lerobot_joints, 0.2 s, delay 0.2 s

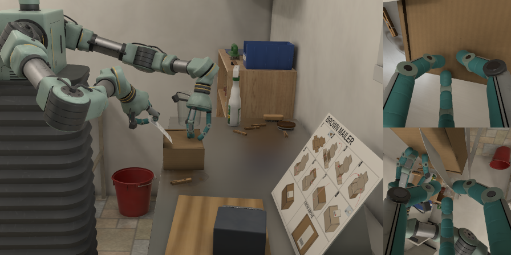R joints 57 58 -75 140 61 -58 -37, 415 -95 1070, 43 63 -64, -78 62 8, 20, tips 0 -18 147, 16 8 147, -15 9 147. L joints 71 6 -72 53 118 -104 16, 568 -21 983, -18 -30 -93, -51 84 -17, 22, tips 0 24 150, 10 -6 146, -18 -13 150. Torso joints 500. Base. Camera 455 -1550 1487, 6 95 -30, 100 -6 2
{"right_j1.pos": 57.1, "right_j2.pos": 57.6, "right_j3.pos": -74.8, "right_j4.pos": 139.9, "right_j5.pos": 60.5, "right_j6.pos": -57.8, "right_j7.pos": -37.2, "right_grip.pos": 14, "right_thumb_x.pos": 0.0, "right_thumb_y.pos": -18.3, "right_thumb_z.pos": 146.6, "right_index_x.pos": 15.5, "right_index_y.pos": 8.5, "right_index_z.pos": 146.8, "right_middle_x.pos": -15.0, "right_middle_y.pos": 8.7, "right_middle_z.pos": 146.6, "left_j1.pos": 70.9, "left_j2.pos": 5.8, "left_j3.pos": -71.6, "left_j4.pos": 52.9, "left_j5.pos": 118.2, "left_j6.pos": -104.3, "left_j7.pos": 15.9, "left_grip.pos": 16, "left_thumb_x.pos": 0.0, "left_thumb_y.pos": 23.7, "left_thumb_z.pos": 150.3, "left_index_x.pos": 10.4, "left_index_y.pos": -5.7, "left_index_z.pos": 146.4, "left_middle_x.pos": -17.8, "left_middle_y.pos": -12.7, "left_middle_z.pos": 150.2, "t1.pos": 499.6, "forward.pos": 0.0, "left.pos": 0.0, "turn_left.pos": 0.0}

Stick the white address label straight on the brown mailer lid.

{"right_j1.pos": 57.6, "right_j2.pos": 53.6, "right_j3.pos": -74.5, "right_j4.pos": 137.0, "right_j5.pos": 59.1, "right_j6.pos": -59.5, "right_j7.pos": -35.7, "right_grip.pos": 14, "right_thumb_x.pos": 0.0, "right_thumb_y.pos": -18.1, "right_thumb_z.pos": 146.4, "right_index_x.pos": 15.6, "right_index_y.pos": 9.3, "right_index_z.pos": 146.3, "right_middle_x.pos": -15.3, "right_middle_y.pos": 9.0, "right_middle_z.pos": 146.7, "left_j1.pos": 77.9, "left_j2.pos": 10.3, "left_j3.pos": -77.9, "left_j4.pos": 49.7, "left_j5.pos": 135.2, "left_j6.pos": -118.1, "left_j7.pos": 40.6, "left_grip.pos": 11, "left_thumb_x.pos": 0.0, "left_thumb_y.pos": 13.3, "left_thumb_z.pos": 147.4, "left_index_x.pos": 11.5, "left_index_y.pos": -6.5, "left_index_z.pos": 147.0, "left_middle_x.pos": -14.7, "left_middle_y.pos": -8.3, "left_middle_z.pos": 148.5, "t1.pos": 499.8, "forward.pos": -0.1, "left.pos": -0.2, "turn_left.pos": 0.0}
